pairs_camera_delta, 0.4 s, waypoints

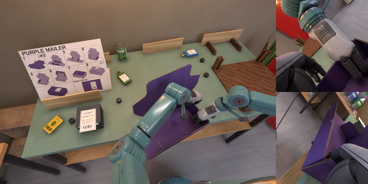R 324 141 743, 10 43 90, -97 26 -2, 33, tips 14 24 125, 21 74 126, 4 70 125. L 257 63 728, 6 44 90, -92 38 -13, 51, tips 15 -13 124, 23 -82 126, 4 -76 122. Base. Camera 1517, -4 -59 -81

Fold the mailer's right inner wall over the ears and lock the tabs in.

R: position x=+0 y=-1 z=+1 rotation rx=+0.0 ry=+0.0 rz=+0.1 grip=-2 thumb thumb_x=+0 thumb_y=+0 thumb_z=+0 index index_x=+0 index_y=-4 index_z=-1 middle middle_x=+0 middle_y=-2 middle_z=-1 | L: position x=-4 y=+10 z=+10 rotation rx=-1.7 ry=-1.8 rz=+0.8 grip=+1 thumb thumb_x=+0 thumb_y=+0 thumb_z=+0 index index_x=-1 index_y=+3 index_z=-1 middle middle_x=+1 middle_y=-6 middle_z=+6
